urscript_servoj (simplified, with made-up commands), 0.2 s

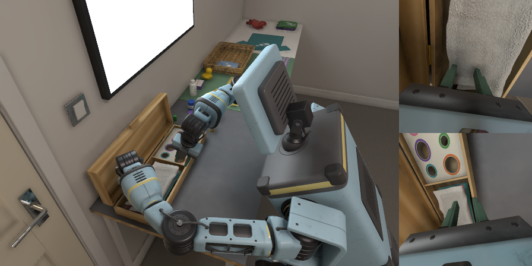R joints 145 9 -96 88 -87 84 -11, 555 24 116, 29 1 -96, -96 0 -29, 32. L joints 128 25 -87 62 90 -95 -55, 665 205 41, 0 -1 -100, -100 3 0, 40. Torso joints 262. Base. Camera 205 697 899, 28 -71 -64, -93 -36 -2
right: servoj([2.5357, 0.1510, -1.6724, 1.5340, -1.5196, 1.4708, -0.1931])
right: rq_move(181)
left: servoj([2.2401, 0.4382, -1.5153, 1.0805, 1.5742, -1.6505, -0.9602])
left: rq_move(162)
set_torso([0.262])
set_base([0.000, 0.000, 0.0000])

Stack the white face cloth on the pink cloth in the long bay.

right: servoj([2.5354, 0.1509, -1.6725, 1.5332, -1.5195, 1.4706, -0.1938])
left: servoj([2.2386, 0.4166, -1.5151, 1.0512, 1.5716, -1.6490, -0.9942])
set_base([0.000, 0.000, 0.0001])
